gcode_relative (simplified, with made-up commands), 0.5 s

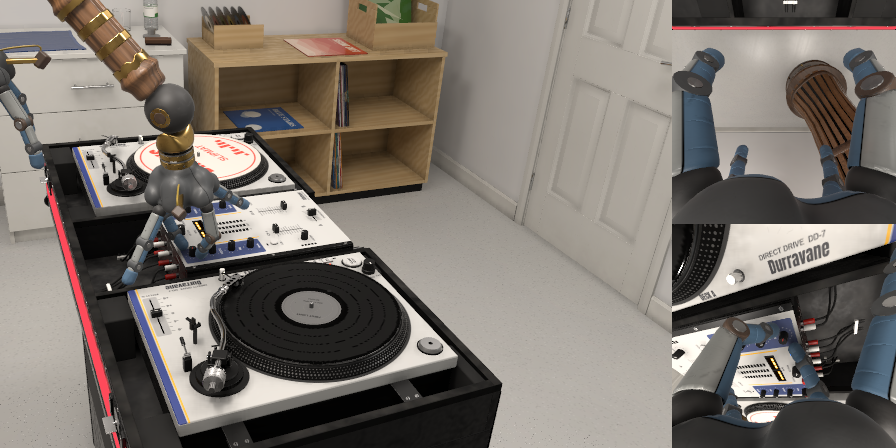R 651 -353 6, 15 -5 -99, 29 96 0, 27, tips 0 -23 179, 146 0 157, 0 23 179, -146 0 157. L 496 -46 197, 0 0 -100, 0 -100 0, 195, tips 0 110 179, 110 0 179, 0 -110 179, -110 0 179. Camera -405 -970 690, 85 27 -46, 34 -94 8

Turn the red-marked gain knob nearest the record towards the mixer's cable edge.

T1 G91 G1 X-0.4 Y0.4 Z-0.3 A0.0 B0.0 C0.0 S16.5
T1 M100 (thumb) 0.0 5.7 -0.1
T1 M100 (middle) 0.0 -5.9 0.0
